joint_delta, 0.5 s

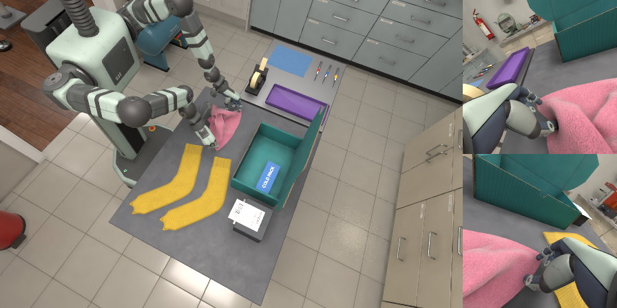R joints 104 8 60 98 71 28 44, 539 -63 13, 16 23 -96, 78 -62 -2, 21, tips 13 16 104, 13 63 105, 5 36 63, -9 34 55. L joints 126 -7 4 109 4 24 41, 558 134 13, 15 -35 -93, -91 -42 1, 24, tips 13 -16 105, 12 -69 106, 5 -36 62, -8 -33 56. Torso joints 714. Base. Camera 748 -533 929, -11 43 -89, 94 35 5

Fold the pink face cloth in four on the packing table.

R515481469503483489523487t500509499i501491499m500500497r500500497 L497495503503510508511483t500489498i502513498m500500496r500500497 B500500500
